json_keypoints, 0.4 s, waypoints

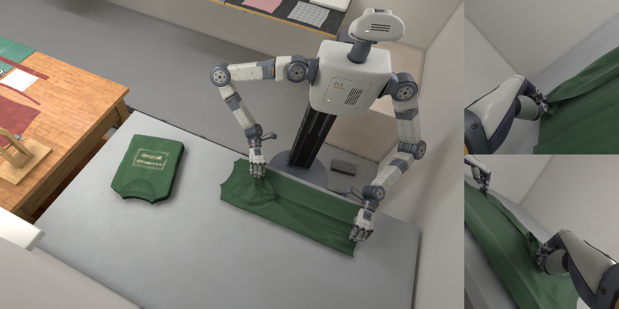R 402 -282 48, 54 19 -82, 78 27 57, 0, tips 15 45 122, 22 50 125, 3 50 126, -13 47 122, -28 49 109. L 612 170 37, 55 -12 -83, -81 18 -56, 0, tips 17 -41 124, 21 -54 127, 3 -47 125, -13 -47 122, -28 -49 109. Base. Camera 1115 -319 1299, -54 -9 -84, -22 98 4
{"right": {"points": [337.4, -303.9, 146.2, 394.4, -284.2, 42.0, 409.9, -278.9, 53.4], "thumb": [14.5, 45.3, 122.2], "index": [22.2, 50.0, 125.5], "middle": [3.3, 49.6, 126.4], "ring": [-12.9, 47.1, 122.0], "little": [-27.6, 49.3, 109.2]}, "left": {"points": [546.4, 185.2, 136.6, 603.9, 172.1, 31.6, 620.1, 168.5, 42.8], "thumb": [16.7, -40.7, 123.9], "index": [21.3, -53.7, 126.6], "middle": [2.9, -46.5, 125.1], "ring": [-12.8, -47.2, 121.9], "little": [-27.6, -48.7, 109.3]}, "base": [0.0, 0.0, 0.000]}

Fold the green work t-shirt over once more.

{"right": {"points": [332.0, -310.3, 133.5, 391.5, -283.4, 32.4, 405.9, -276.7, 44.6], "thumb": [20.6, 78.0, 102.3], "index": [18.2, 27.8, 113.8], "middle": [5.3, 36.0, 118.0], "ring": [-12.9, 47.0, 122.0], "little": [-27.5, 49.5, 109.2]}, "left": {"points": [541.5, 186.8, 129.6, 602.2, 172.6, 26.6, 618.0, 169.1, 38.3], "thumb": [20.8, -79.3, 101.0], "index": [18.6, -26.2, 113.1], "middle": [5.8, -36.0, 118.6], "ring": [-12.8, -48.1, 121.8], "little": [-27.5, -49.5, 109.3]}}
